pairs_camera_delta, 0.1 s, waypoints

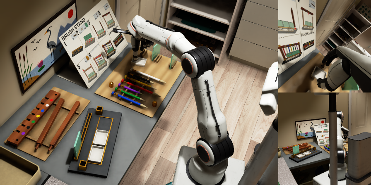R -7 -215 1824, -6 69 72, 24 -69 69, 66, tips 21 23 177, 34 110 178, 9 110 178, -14 58 94, -30 55 84. Base. Camera 2159, 7 -68 -73

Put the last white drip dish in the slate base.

position x=-6 y=+18 z=+17 rotation rx=-0.2 ry=+0.0 rz=-0.3 grip=+1 thumb thumb_x=+0 thumb_y=+0 thumb_z=+0 index index_x=+0 index_y=+0 index_z=+0 middle middle_x=+0 middle_y=+1 middle_z=+0 ring ring_x=+0 ring_y=+0 ring_z=+0 little little_x=+1 little_y=+0 little_z=+0 | base forward=+0 left=+0 turn_left=+0.0
